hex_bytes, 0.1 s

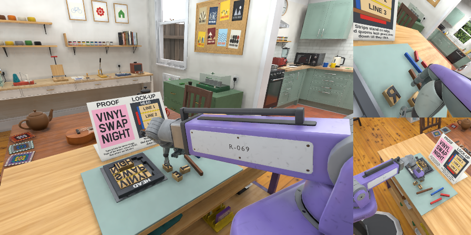R -13 474 670, 0 100 3, 57 -2 82, 28, tips 15 15 122, 15 80 123, 7 36 86, -8 31 78, -18 32 69. Base. Camera 550, 0 38 92, 100 -1 0

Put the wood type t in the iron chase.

7608778158297EF93CB44800800800800800800800800800800800800800800800800800800
